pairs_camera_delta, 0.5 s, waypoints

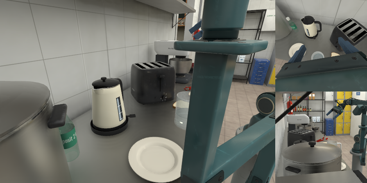R 227 -233 588, -75 49 45, 16 -53 83, 110. Camera 412, -2 -93 -37

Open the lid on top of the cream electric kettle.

position x=-119 y=+29 z=-2 rotation rx=+17.1 ry=-13.5 rz=-22.9 grip=-75
